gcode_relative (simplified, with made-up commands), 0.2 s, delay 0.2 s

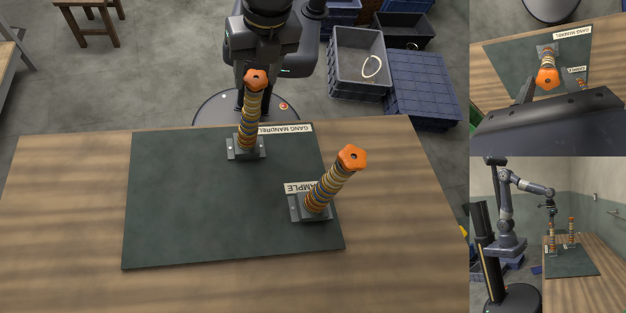R 437 17 274, 0 0 -100, -39 92 0, 54. Base. Camera 820 31 674, -47 -5 -88, -18 98 4

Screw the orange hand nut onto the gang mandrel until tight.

G91 G1 X-0.4 Y-0.4 Z-0.5 A0.0 B0.0 C25.4 S53.9
